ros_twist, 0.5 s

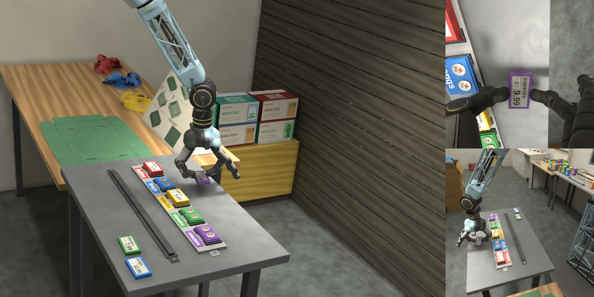R 790 -300 47, 5 -3 -100, 91 -42 6, 34, tips 0 -30 158, 30 111 167, 0 27 160, -30 112 167. Camera -316 -1491 846, 65 65 -39, 73 -68 10

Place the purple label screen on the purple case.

twist: {linear: {x: -0.132, y: -0.182, z: 0.004}, angular: {x: 0.00, y: 0.00, z: 0.13}}
gripper: {position: 0.019}
thumb: {thumb_x: 0.000, thumb_y: 0.000, thumb_z: 0.000}
index: {index_x: 0.000, index_y: 0.000, index_z: 0.000}
middle: {middle_x: 0.000, middle_y: 0.000, middle_z: 0.000}
ring: {ring_x: 0.000, ring_y: -0.002, ring_z: 0.002}
